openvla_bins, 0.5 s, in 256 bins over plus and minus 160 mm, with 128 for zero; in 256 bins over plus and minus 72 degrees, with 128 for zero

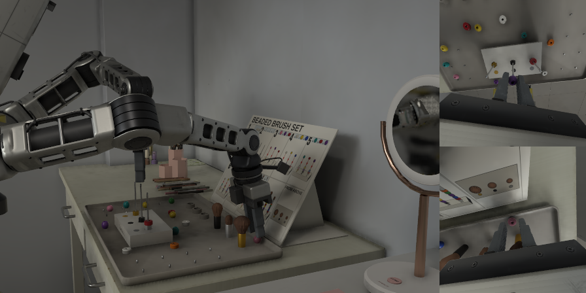R 84 191 1079, 16 96 22, 40 14 -91, 26. L -192 72 1133, 1 99 16, 7 15 -99, 17. Base. Camera 1147, 0 -99 -16

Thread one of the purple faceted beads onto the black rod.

128 140 131 128 128 127 60 128 156 132 128 128 128 26 128 128 128
